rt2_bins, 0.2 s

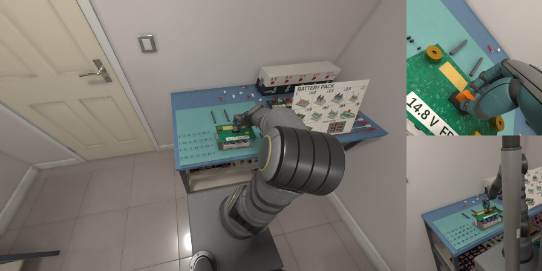R 430 -105 118, 0 -1 -100, 100 1 0, 7, tips 14 29 104, 18 49 105, 3 48 106. Base. Camera 13 145 651, 60 -11 -80, -18 -98 0

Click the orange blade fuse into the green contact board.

0 127 128 144 127 128 128 226 128 126 128 128 130 128 128 130 128 128 128 128
